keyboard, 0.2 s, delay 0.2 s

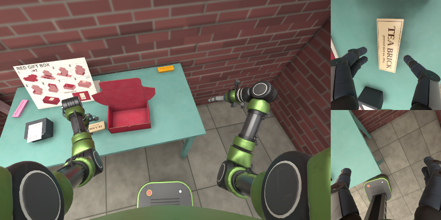R 323 686 442, 6 94 34, 99 0 -17, 126, tips 0 -87 138, 12 86 139, -12 86 139. L -468 878 395, -11 96 25, 22 27 -94, 82, tips 0 50 146, 12 -49 147, -12 -49 147. Base. Camera 936, 0 86 50, 100 0 0

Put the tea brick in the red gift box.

R> w1 L> f15 k2 q1 l1 x8 thumb 0 -1 0 index 0 1 0 middle 0 2 0
